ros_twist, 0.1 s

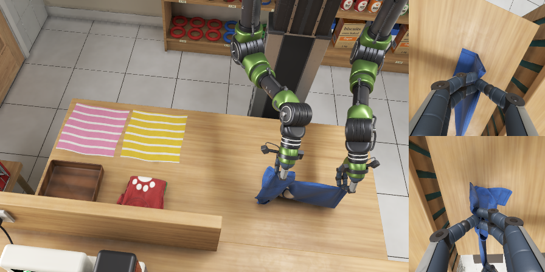R 493 -52 250, 5 0 -100, -100 1 -5, 0, tips 0 -4 141, 12 8 145, -12 7 144. L 485 178 199, 5 1 -100, 97 24 5, 0, tips 0 5 141, 12 -7 144, -12 -6 144. Base. Camera 1120 -280 1356, -56 -3 -83, -11 99 4

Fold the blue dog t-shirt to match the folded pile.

right_twist: {linear: {x: 0.076, y: 0.013, z: -0.059}, angular: {x: 0.00, y: 0.00, z: 0.00}}
right_gripper: {position: 0.000}
right_thumb: {thumb_x: 0.000, thumb_y: 0.000, thumb_z: 0.000}
right_index: {index_x: 0.000, index_y: 0.000, index_z: 0.000}
right_middle: {middle_x: 0.000, middle_y: 0.000, middle_z: 0.000}
left_twist: {linear: {x: 0.083, y: 0.014, z: -0.065}, angular: {x: -0.02, y: -0.11, z: 0.00}}
left_gripper: {position: 0.000}
left_thumb: {thumb_x: 0.000, thumb_y: 0.000, thumb_z: 0.000}
left_index: {index_x: 0.000, index_y: 0.000, index_z: 0.000}
left_middle: {middle_x: 0.000, middle_y: 0.000, middle_z: 0.000}
cmd_vel: {linear: {x: 0.000, y: 0.000}, angular: {z: 0.00}}
